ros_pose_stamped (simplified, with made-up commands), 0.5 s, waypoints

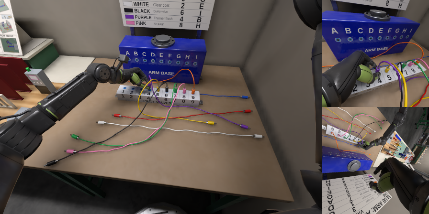R 634 -161 475, 80 -2 -60, -39 75 -54, 15, tips 15 26 124, 15 68 125, 6 44 74, -10 40 66, -21 39 60. L 615 -25 71, -17 -66 -73, -97 25 -1, 2, tips 16 -35 124, 16 -58 126, 7 -45 63, -10 -43 56, -22 -42 51. Base. Head -8 49. Camera 102 -11 504, 65 -9 -75, -14 -99 0
right_pose: {position: {x: 0.6339, y: -0.1611, z: 0.4750}, orientation: {x: -0.316, y: 0.836, z: -0.167, w: 0.417}}
right_gripper: {position: 0.0145}
right_thumb: {thumb_x: 0.0154, thumb_y: 0.0260, thumb_z: 0.1243}
right_index: {index_x: 0.0151, index_y: 0.0676, index_z: 0.1253}
right_middle: {middle_x: 0.0062, middle_y: 0.0436, middle_z: 0.0739}
right_ring: {ring_x: -0.0099, ring_y: 0.0405, ring_z: 0.0659}
right_little: {little_x: -0.0211, little_y: 0.0393, little_z: 0.0595}
left_pose: {position: {x: 0.6152, y: -0.0246, z: 0.0714}, orientation: {x: 0.567, y: -0.738, z: 0.226, w: 0.289}}
left_gripper: {position: 0.0018}
left_thumb: {thumb_x: 0.0160, thumb_y: -0.0350, thumb_z: 0.1236}
left_index: {index_x: 0.0157, index_y: -0.0584, index_z: 0.1259}
left_middle: {middle_x: 0.0065, middle_y: -0.0452, middle_z: 0.0626}
left_ring: {ring_x: -0.0101, ring_y: -0.0433, ring_z: 0.0557}
left_little: {little_x: -0.0220, little_y: -0.0422, little_z: 0.0510}
base: {forward: 0.0000, left: 0.0000, turn_left: 0.000}
head: {pan: -0.140, tilt: 0.847}

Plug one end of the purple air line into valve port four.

right_pose: {position: {x: 0.6339, y: -0.1609, z: 0.4750}, orientation: {x: -0.316, y: 0.836, z: -0.167, w: 0.417}}
right_gripper: {position: 0.0141}
right_thumb: {thumb_x: 0.0156, thumb_y: 0.0261, thumb_z: 0.1243}
right_index: {index_x: 0.0154, index_y: 0.0667, index_z: 0.1252}
right_middle: {middle_x: 0.0062, middle_y: 0.0437, middle_z: 0.0741}
right_ring: {ring_x: -0.0099, ring_y: 0.0407, ring_z: 0.0663}
right_little: {little_x: -0.0208, little_y: 0.0394, little_z: 0.0596}
left_pose: {position: {x: 0.6172, y: -0.0087, z: 0.0933}, orientation: {x: 0.567, y: -0.737, z: 0.226, w: 0.289}}
left_gripper: {position: 0.0000}
left_thumb: {thumb_x: 0.0171, thumb_y: -0.0468, thumb_z: 0.1198}
left_index: {index_x: 0.0177, index_y: -0.0452, index_z: 0.1215}
left_middle: {middle_x: 0.0065, middle_y: -0.0453, middle_z: 0.0626}
left_ring: {ring_x: -0.0102, ring_y: -0.0435, ring_z: 0.0555}
left_little: {little_x: -0.0214, little_y: -0.0415, little_z: 0.0512}
